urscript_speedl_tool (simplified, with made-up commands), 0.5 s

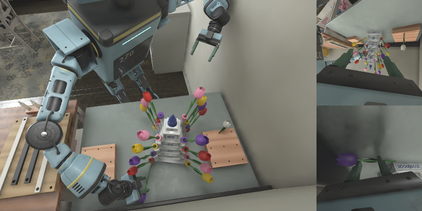R -94 829 66, 51 84 19, -36 0 93, 46. L 205 546 641, -45 57 -68, 83 -1 -56, 90. Base. Camera 853, -3 85 53, 100 3 0

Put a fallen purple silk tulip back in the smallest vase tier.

right: speedl(in_tool([0.047, 0.039, -0.024, -0.14, 0.24, -0.23]), a=5)
right: rq_move(149)
left: speedl(in_tool([0.000, 0.000, 0.000, 0.00, 0.00, 0.00]), a=5)
left: rq_move(47)
set_base([0.000, 0.000, 0.000])
